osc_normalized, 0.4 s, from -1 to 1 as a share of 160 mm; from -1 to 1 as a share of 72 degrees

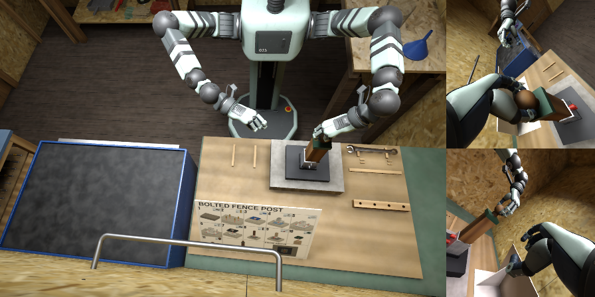R 563 -40 357, 31 53 -79, 39 69 61, 20, tips 14 17 90, 14 62 92, 5 36 62, -8 34 56. L 578 176 363, 0 -1 -100, -25 97 0, 38, tips 12 -13 104, 21 -63 105, 5 -63 105, -8 -35 48. Base. Camera 961 -53 1136, -38 -12 -92, -10 99 -9

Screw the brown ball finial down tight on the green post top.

[-0.002, -0.001, 0.001, 0.000, 0.000, 0.000, 0.51, 0.000, 0.000, 0.000, 0.000, 0.000, 0.000, 0.000, 0.000, 0.000, 0.000, 0.000, 0.000, -0.009, 0.002, 0.000, -0.001, 0.000, -0.043, 0.47, 0.006, -0.062, -0.014, -0.004, 0.028, -0.004, -0.001, 0.039, -0.014, 0.000, -0.011, -0.004, 0.000, 0.000, 0.000]
